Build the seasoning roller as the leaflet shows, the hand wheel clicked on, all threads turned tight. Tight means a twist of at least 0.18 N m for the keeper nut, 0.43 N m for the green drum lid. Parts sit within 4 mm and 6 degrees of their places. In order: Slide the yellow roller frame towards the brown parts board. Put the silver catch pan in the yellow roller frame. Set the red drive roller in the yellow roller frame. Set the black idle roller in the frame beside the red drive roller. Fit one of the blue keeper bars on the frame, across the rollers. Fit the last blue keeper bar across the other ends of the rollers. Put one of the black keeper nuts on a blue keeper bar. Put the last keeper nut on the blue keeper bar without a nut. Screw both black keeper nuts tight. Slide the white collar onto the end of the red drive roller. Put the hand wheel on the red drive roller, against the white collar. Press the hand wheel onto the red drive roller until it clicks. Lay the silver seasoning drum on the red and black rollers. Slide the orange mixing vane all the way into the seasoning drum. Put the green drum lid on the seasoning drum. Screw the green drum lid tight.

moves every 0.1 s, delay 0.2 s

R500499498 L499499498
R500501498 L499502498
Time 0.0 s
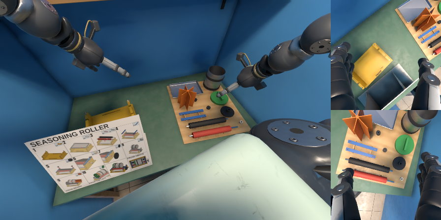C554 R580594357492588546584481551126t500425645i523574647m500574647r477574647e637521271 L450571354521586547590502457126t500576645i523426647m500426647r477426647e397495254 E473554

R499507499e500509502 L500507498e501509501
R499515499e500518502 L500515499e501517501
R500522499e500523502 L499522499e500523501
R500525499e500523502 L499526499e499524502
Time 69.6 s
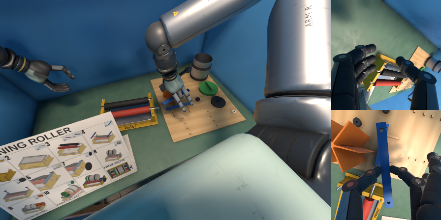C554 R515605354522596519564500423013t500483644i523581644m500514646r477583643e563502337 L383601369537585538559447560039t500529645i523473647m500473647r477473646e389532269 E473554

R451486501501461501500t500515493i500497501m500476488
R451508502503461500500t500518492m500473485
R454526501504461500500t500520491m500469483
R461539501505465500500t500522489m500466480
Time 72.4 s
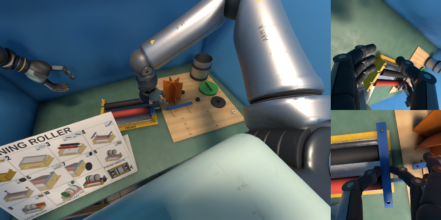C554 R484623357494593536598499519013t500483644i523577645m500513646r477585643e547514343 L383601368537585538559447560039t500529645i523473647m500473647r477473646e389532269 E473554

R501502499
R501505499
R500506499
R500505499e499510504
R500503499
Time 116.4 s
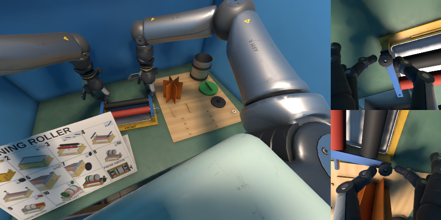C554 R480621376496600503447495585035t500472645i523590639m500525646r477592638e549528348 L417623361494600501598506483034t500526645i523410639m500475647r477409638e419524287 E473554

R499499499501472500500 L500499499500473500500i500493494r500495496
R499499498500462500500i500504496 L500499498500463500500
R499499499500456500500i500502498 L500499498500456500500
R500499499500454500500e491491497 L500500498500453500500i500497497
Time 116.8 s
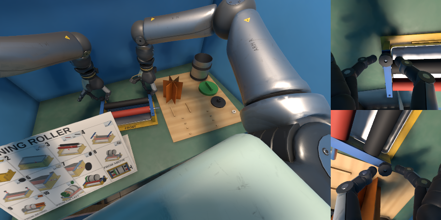C554 R480621376495600502424495565035t500473645i523601631m500525646r477600631e549527348 L417623361494600499599506513035t500527645i523399630m500474647r477399630e419526288 E473554

R500499499500454500500 L500500498500453500500
R500499498500453500500 L500500498500453500500
R499499498500453500500 L500500497500454500500e512512506
R499499498500453500500e489497498 L500499497500453500500e510505503
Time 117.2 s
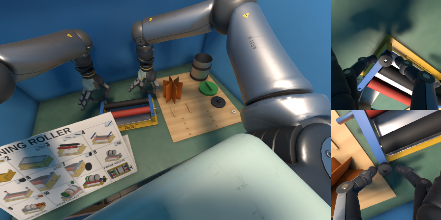C554 R479622376495600499400495502035t500473645i523602629m500525646r477601630e547524346 L417623361496600496568506573035t500527645i523400631m500474647r477398630e422532290 E473554

R500499498501454500500e491504500 L499499497500454500500e506503503
R500499498501454500500 L500499497500454500500e503505502
R500499498500453500500e490502499 L500499497500454500500e501505501
R500499498500453500500 L499500497500453500500e498504500
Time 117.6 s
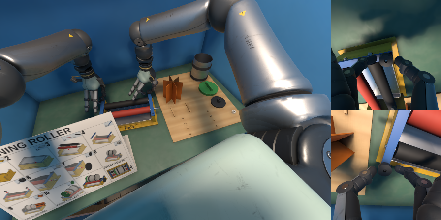C554 R479622376497600497423496437035t500473645i523602629m500525646r477601630e544522346 L417623361500600494504506600035t500527645i523400631m500474647r477398630e424535291 E473554

R500500497500454499500e491503500 L499500497500454500500e496503498
R500498498501453500500 L500499497500453500500e493501498
R501499498500453500500e493503500 L500499497500453500500
R501499498500453500500 L500499497500453500500e493504498
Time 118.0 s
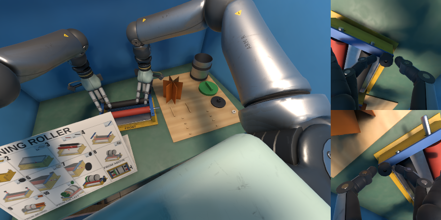C554 R479622375501600496483497402035t500473645i523602629m500525646r477601630e541521345 L417623361504600495438506579035t500527645i523400631m500474647r477398630e422535290 E473554

R501500498500454500500e493502499 L500500497500454500500e491501497
R500499498501454500500 L500499497500454500500
R501499498501459500500 L501499497500459500500e493500497
R501499499500469500500e496504501 L500500497500469500500
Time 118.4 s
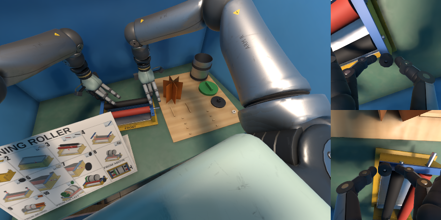C554 R480621375503600498551497414035t500473645i523602629m500525646r477601630e540520344 L417623361506600499402506520035t500527645i523400631m500474647r477398630e416534288 E473554

R501499499500480500500 L500499498500479500500
R501500499500491500500 L500500498500490500500
hold
hold
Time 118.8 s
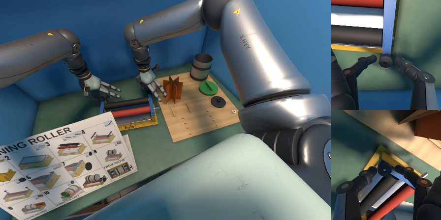C554 R480621375504600500580497441035t500473645i523602629m500525646r477601630e540520344 L417623361506600501402506479035t500527645i523400631m500474647r477398630e413534287 E473554

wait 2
Rt500501500m500499500 Lt500498500i500498498m500502500
Rt500504500m500495500 Lt500495500m500505500
hold
Rt500504500m500495500 Lt500495500m500505500
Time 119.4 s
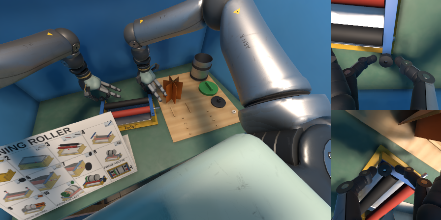C554 R480621375504600500581497441034t500473645i523602629m500525646r477601630e540520344 L417623361506600501402506479034t500526645i523400631m500475647r477398630e412534287 E473554

Rt500504500m500495500 Lt500495500m500505500
Rt500499500m500495500 Lt500499500m500505500
Rm500499500 Lt500498499m500503499
Rt500505499i500499501m500494498r500500499 Lt500493497i500499499m500510496r500502502
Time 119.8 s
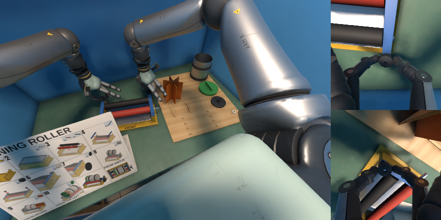C554 R480621375504600500581497441025t500476645i523602629m500519647r477601630e540520344 L417623361506600501402506479024t500522645i523400632m500480647r477398630e412534287 E473554

R500499499t500511497i500496504m500487495r500497502 Lt500488496i500503502m500517493r500506505
Rt500514496i500494505m500481492r500494505 Lt500487495i500506504m500519492
R500499499500502500500i500494505r500494505 L501499498500502500500t500487496i500506505r500506505
R500498499500511500500t500512496i500494505m500481492r500495503 L501499498500511500500i500504503r500506505
R500498499500522500500t500512496i500493505r500496503 L501498498500522500500m500518493r500506505
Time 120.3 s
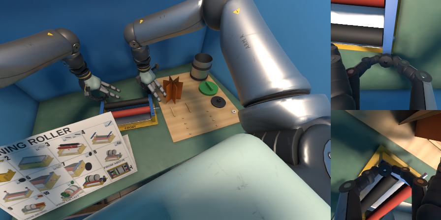C554 R480622375504600500581497441022t500478645i523598633m500518646r477595636e540520344 L417623361506600501402506479021t500521644i523408638m500482646r477403634e412534287 E473554

R500498499500533500500 L501498498500534500500i500502501r500506504
R500498499500541500500i500494504r500495503 L501499498500542500500
R500499499500545500500i500493504r500498501 L501499498501545500500
R500499499500547500500 L501499498501546500500i500503502
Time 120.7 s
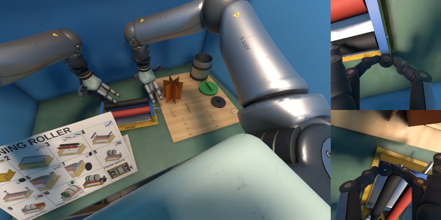C554 R480621375503600498552497415022t500478645i523590639m500518646r477591639e540522345 L417623361506600498402506518021t500521645i523411640m500482646r477411640e415533287 E473554

R500499499500548500500i500495503r500497501e501505502 L501499498500547500500i500504502r500497498e516501506
R501499499500546500500i500495503r500496502 L501498498500546500500e516504507
R501498499500546500500r500495503e501503501 L501499498500546500500e514506506
R501499499500547500500r500495503e502503501 L501499498500547500500i500504502e512505505
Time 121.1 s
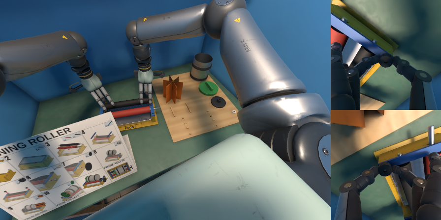C554 R479622375501600496493496400022t500478645i523585642m500517646r477587641e543527347 L417623361504600496430506571021t500521645i523413641m500482646r477415643e420531289 E473554

R500499499500547500500 L501498498500547500500e509504504
R501499499500547500500e502503501 L501499498500547500500e508504504
R501499499500546500500 L501499498500546500500i500503501e505503502
R501498499500547500500e503504501 L501498497500547500500e503501501
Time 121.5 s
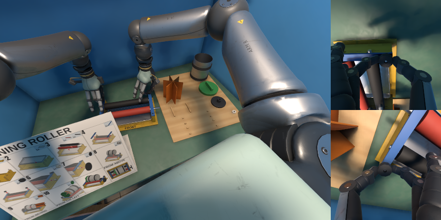C554 R479622376498600496425496434022t500478645i523581644m500517646r477581644e545528347 L417623361500600494501506600021t500520645i523418644m500482646r477414642e423531290 E473554

R501498499500546500500e502501500 L501499497500546500500e500501501
R501499499500547500500 L501499497500547500500i500502501e499500500
R501499498500547500500e502502501 L501498497500547500500e497500499
R501498498500546500500e500500500 L501499497500546500500e496500498
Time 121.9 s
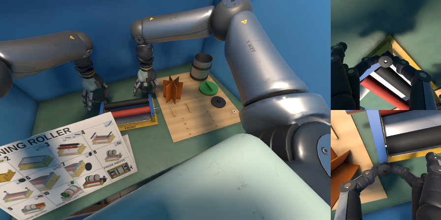C554 R480622376496600498400496499022t500478645i523581644m500517646r477581644e548528348 L417623361496600496566506575021t500520645i523421644m500481646r477414642e423530290 E473554

R501498498500546500500 L501499497500546500500e495500498
R501498498500545500500e499504501 L501498497500544500500
R501499498500537500500e497497499 L500498497500536500500
R501499498501527500500 L500498497500527500500
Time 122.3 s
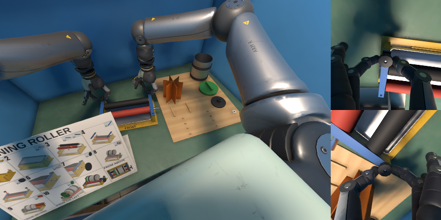C554 R480622376495600501422496563022t500478645i523581644m500517646r477581644e549529348 L417623361494600499598506516021t500520645i523422645m500481646r477414642e420528288 E473554

R500498498501515500500 L500498497500515500500
hold
hold
hold
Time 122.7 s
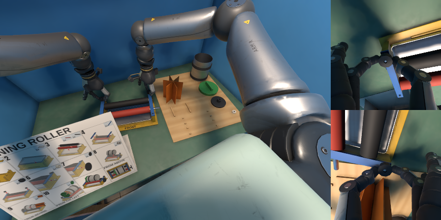C554 R480622376496600503448495585022t500478645i523581644m500518646r477581644e549529348 L417623361493600501598507483021t500520645i523422645m500481646r477414642e419525287 E473554

hold
R500498498
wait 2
Rt500506498m500490497 Lt500494498m500510497r500499499
Rt500501500m500499500 Lt500499500m500501500r500499500
Rt500499500m500501500 Lt500501500m500499500
L500499498
Rt500499500m500500499 Lt500501499m500500499
R499499498t500499500m500500499 Lt500501500i500498499m500500499
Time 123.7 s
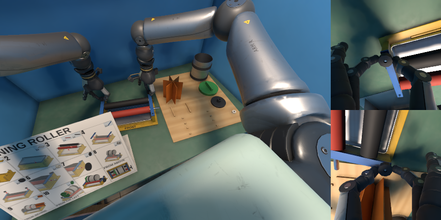C554 R480622376496600503447495585024t500478645i523581644m500519647r477581644e549529348 L417623361494600501598507483023t500521645i523422645m500480647r477415643e419525287 E473554

Rt500495500m500503500 Lt500505500i500497499m500496500
Rm500504500 Lt500506500i500487493m500495500r500491494
Ri500503499r500503499 Lt500505500i500486492m500496500r500489492
Rt500499500i500512493m500503500r500512493 L500499498i500486492r500488490
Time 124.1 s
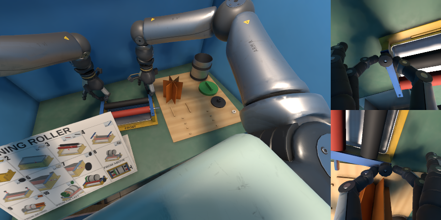C554 R480621376496600503447495585027t500476645i523581644m500521646r477581644e549529348 L417623361494600501598507483027t500523645i523421645m500478646r477414642e419525287 E473554

R500499499500494500500i500515490r500515490 L500499498500495499500t500501500i500487491r500492493
R500498499500484500500i500511492r500512491 L500499498500484499500i500490492r500492494
R499498499500472500500i500506495m500501500 L500499498500472500500i500493494r500494495
R499499499500463500500i500505496r500508493e494493498 L500499498500463500500
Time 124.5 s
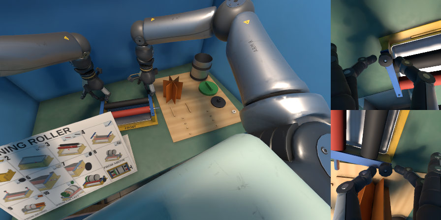C554 R480621376496600503444495583034t500472645i523591639m500524646r477590639e549529348 L417623361494600501599506486035t500527645i523405635m500474646r477405635e419525287 E473554

R500500498500457500500 L500499499500456500500r500497497
R500499498500453500500r500505496 L500499499500454501500
R500499499500453500500r500503498e490491496 L500500498500454501500
R500499498500453500500i500504497 L500500498500453500500e510514506
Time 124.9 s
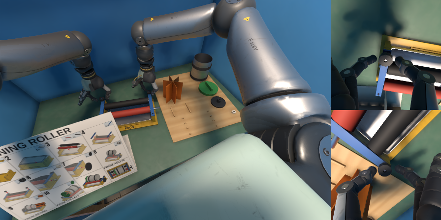C554 R479622376495600501410495544035t500472645i523594637m500525646r477600631e548526347 L417623361495600498592506538035t500527645i523398630m500474646r477399630e420530289 E473554

R499499498500454500500 L500500497500453500500e510509505
R499499498500453500500i500504497e490500499 L499498497500453500500e509506504
R500498498500453500500i500504496 L499499497500454500500e507506503
R500499498500453500500i500504496e491503500 L500500498500453500500e504504501
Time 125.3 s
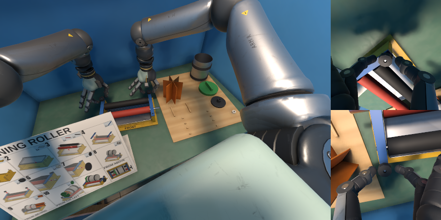C554 R479622376496600497403495476035t500472645i523597634m500525646r477603629e545521345 L417623361497600495546506589035t500527645i523398630m500474646r477397629e423534291 E473554

R500499498501454500500 L500500497500454500500
R500500497501453500500i500502498e491503500 L500499497500453500500e498502500
R500498498500453500500 L500500496500453500500
R500499498500453500500e490502499 L499498496500453501500e494502498
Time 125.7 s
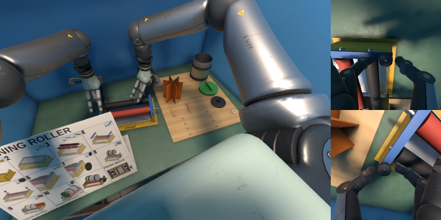C554 R479622375499600496442496419035t500472645i523598634m500525646r477603629e542521345 L417623362501600494478506597035t500527645i523398630m500474646r477397629e423535291 E473554

R500499499501454500500e492503499 L499500496500454500500e493502498
R501500498500453500500e493502499 L500499497500453500500e491501497
R501498498500454500500e493499499 L501499497500454500500
R501499498501454500500e494501499 L500499497500454500500e490502498
